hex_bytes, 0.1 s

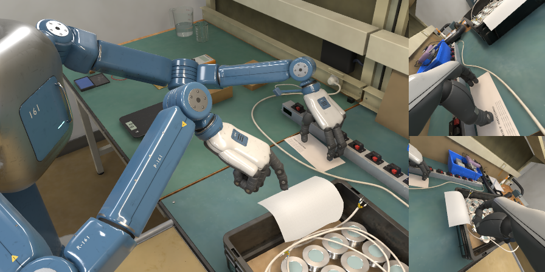R 62 695 701, 0 100 0, 98 0 -22, 0, tips 46 111 134, 41 156 172, 7 57 91, -14 54 84, -31 53 78. L 347 891 1085, 4 100 3, -52 0 86, 102, tips 30 -4 177, 30 -127 178, 6 -128 178, -14 -54 84, -30 -54 77. Camera 921, -4 60 80, 100 6 0

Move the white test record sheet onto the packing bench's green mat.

800800800800800800FFF80080080080080080080080080080080080080080080080080E7FE80180281D403800800800800800800800800800800800800800800800
